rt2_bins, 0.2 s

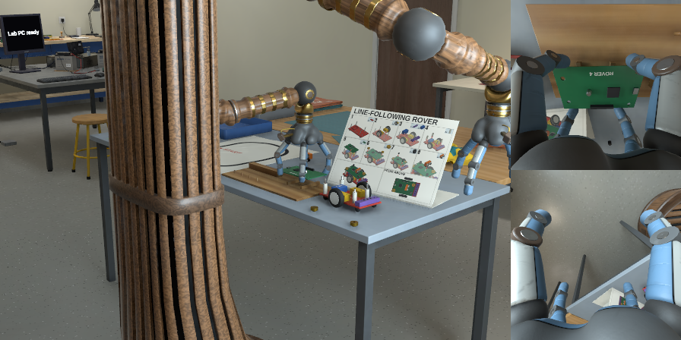R 514 -631 968, 0 0 -100, 0 100 0, 195, tips 0 -110 179, 109 0 179, 0 109 179, -109 0 179. L 525 104 837, 0 1 -100, -70 71 0, 137, tips 0 83 179, 76 3 179, -4 -74 179, -75 -1 179. Base. Camera -1030 -1512 1467, 61 74 -27, 77 -64 -1

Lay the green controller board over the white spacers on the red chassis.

0 128 128 128 128 128 128 0 128 128 128 128 128 128 128 128 128 128 128 128 128 128 131 128 128 128 95 128 128 128 128 127 128 128 127 128 127 128 128 128 128 128
